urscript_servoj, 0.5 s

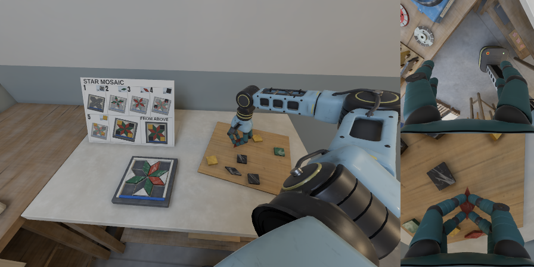R joints 21 92 -38 99 89 -74 -4, 387 -500 920, 0 0 -100, 98 21 0, 1, tips 19 -9 130, 19 9 130, -19 10 129, -19 -10 129. L joints 25 112 -10 110 -66 98 -75, 352 440 1159, 0 0 -100, 0 -100 0, 112, tips 19 66 131, 19 -66 131, -19 -66 131, -19 66 131. Torso joints 738. Base. Head -40 44. Camera 115 -53 1442, 55 -46 -70, -64 -77 0
servoj([0.3693, 1.6100, -0.6563, 1.7230, 1.5619, -1.2829, -0.0778]) # right
rq_move(252) # right
set_thumb([0.019, -0.009, 0.130]) # right
set_index([0.019, 0.009, 0.130]) # right
set_middle([-0.019, 0.010, 0.129]) # right
set_ring([-0.019, -0.010, 0.129]) # right
servoj([0.4286, 1.9511, -0.1694, 1.9140, -1.1459, 1.7102, -1.3123]) # left
rq_move(0) # left
set_thumb([0.019, 0.066, 0.131]) # left
set_index([0.019, -0.066, 0.131]) # left
set_middle([-0.019, -0.066, 0.131]) # left
set_ring([-0.019, 0.066, 0.131]) # left
set_torso([0.738])
set_base([0.000, 0.000, 0.0000])
set_head([-0.6930, 0.7689])

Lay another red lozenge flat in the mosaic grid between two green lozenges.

servoj([0.4919, 1.3347, -0.5936, 1.9299, 1.3447, -1.5578, 0.2038]) # right
rq_move(255) # right
set_thumb([0.018, 0.003, 0.124]) # right
set_index([0.019, -0.008, 0.121]) # right
set_middle([-0.019, -0.006, 0.121]) # right
set_ring([-0.019, 0.005, 0.121]) # right
servoj([0.4294, 1.9509, -0.1704, 1.9139, -1.1460, 1.7099, -1.3127]) # left
set_base([0.000, 0.000, 0.0002])
